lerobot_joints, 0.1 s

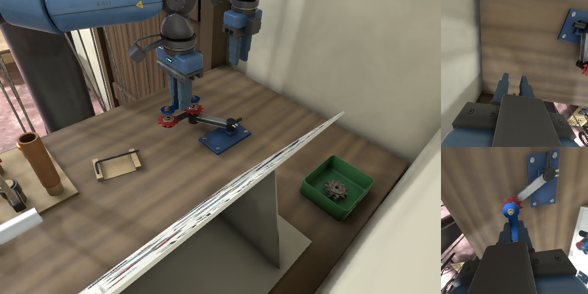R joints -51 16 84 0 -99 -41, 368 136 913, 0 0 -100, 100 2 0, 17. L joints 33 -10 118 0 -108 -33, 321 372 936, 0 0 -100, 0 -100 0, 26. Torso joints 797. Base. Camera 808 -184 1276, -51 53 -68, 68 73 6
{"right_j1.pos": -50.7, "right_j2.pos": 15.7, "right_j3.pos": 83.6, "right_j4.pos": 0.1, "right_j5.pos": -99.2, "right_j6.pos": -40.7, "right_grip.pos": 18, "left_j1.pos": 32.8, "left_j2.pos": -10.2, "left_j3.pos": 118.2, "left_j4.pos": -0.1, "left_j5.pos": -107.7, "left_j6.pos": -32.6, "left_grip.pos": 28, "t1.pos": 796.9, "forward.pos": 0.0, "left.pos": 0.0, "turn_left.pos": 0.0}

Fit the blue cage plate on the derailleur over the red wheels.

{"right_j1.pos": -50.6, "right_j2.pos": 15.7, "right_j3.pos": 82.8, "right_j4.pos": 0.0, "right_j5.pos": -98.4, "right_j6.pos": -40.5, "right_grip.pos": 0, "left_j1.pos": 32.8, "left_j2.pos": -10.2, "left_j3.pos": 118.2, "left_j4.pos": -0.1, "left_j5.pos": -107.7, "left_j6.pos": -32.6, "left_grip.pos": 28, "t1.pos": 796.9, "forward.pos": 0.1, "left.pos": 0.1, "turn_left.pos": 0.0}
